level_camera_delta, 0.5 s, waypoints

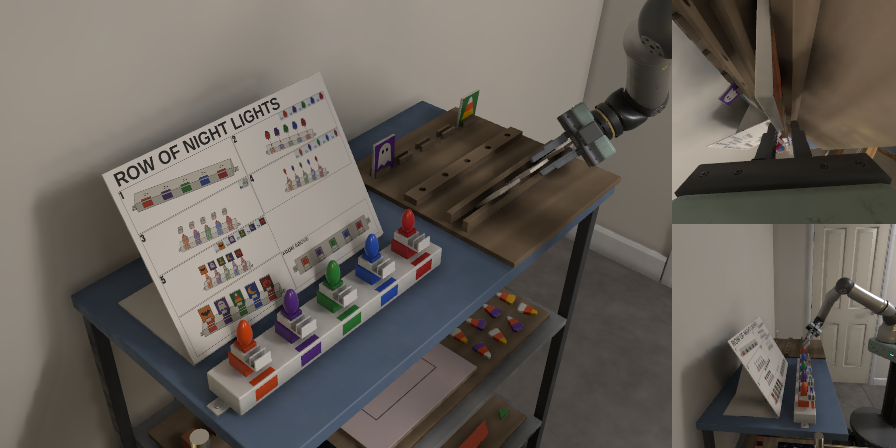R 377 783 1211, -83 49 -25, 54 65 -53, 19. Base. Camera 1703, 0 61 80, 100 0 0

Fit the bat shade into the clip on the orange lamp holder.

R501492498500500500481 B500500500
